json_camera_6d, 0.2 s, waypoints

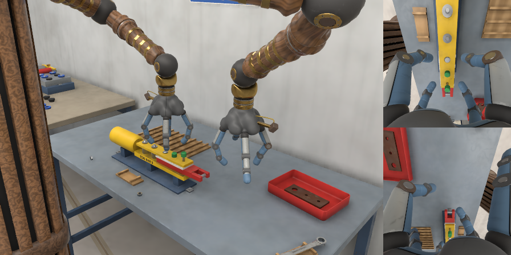R 154 103 1144, 0 92 39, -100 1 0, 79, tips 0 -50 179, 144 0 160, 0 49 179, -144 0 160. L -90 45 1358, -1 92 39, -1 -39 92, 98, tips 0 59 179, 59 0 179, 0 -59 178, -59 0 179. Base. Camera 735, 0 -92 -38
{"right": {"position": [0.154, 0.103, 1.144], "rotation": [0.005, 0.388, -0.922, -1.000, 0.005, -0.003], "gripper": 0.079, "thumb": [0.000, -0.050, 0.179], "index": [0.144, 0.000, 0.160], "middle": [0.000, 0.049, 0.179], "ring": [-0.144, 0.000, 0.160]}, "left": {"position": [-0.090, 0.045, 1.358], "rotation": [-1.000, -0.006, -0.009, -0.006, -0.395, 0.919], "gripper": 0.098, "thumb": [0.000, 0.059, 0.179], "index": [0.059, 0.000, 0.179], "middle": [0.000, -0.059, 0.178], "ring": [-0.059, 0.000, 0.179]}, "base": [0.000, 0.000, 0.000]}

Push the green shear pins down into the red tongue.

{"right": {"position": [0.154, 0.103, 1.144], "rotation": [0.005, 0.388, -0.922, -1.000, 0.006, -0.003], "gripper": 0.080, "thumb": [0.000, -0.050, 0.179], "index": [0.147, 0.000, 0.156], "middle": [0.000, 0.050, 0.179], "ring": [-0.146, 0.000, 0.157]}, "left": {"position": [-0.089, 0.047, 1.352], "rotation": [-1.000, -0.006, -0.009, -0.006, -0.395, 0.919], "gripper": 0.080, "thumb": [0.000, 0.047, 0.179], "index": [0.047, 0.000, 0.179], "middle": [0.000, -0.048, 0.178], "ring": [-0.048, 0.000, 0.179]}, "base": [0.000, 0.000, 0.000]}
